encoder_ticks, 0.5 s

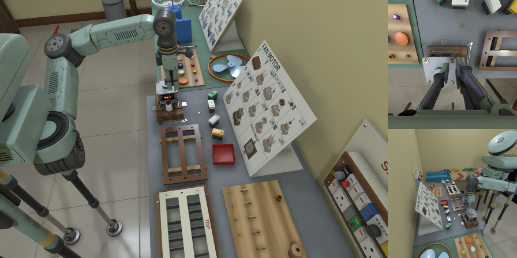R joints -97 108 74 102 69 101 -11, 572 312 148, 0 0 -100, 0 -100 0, 14. Torso joints 553. Base. Camera 571 -477 770, 6 66 -75, 99 -14 -4
950,3274,2888,3211,2834,3199,1927,14,553,0,0,2048

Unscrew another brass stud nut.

948,3267,2898,3221,2842,3190,1919,14,553,0,0,2048
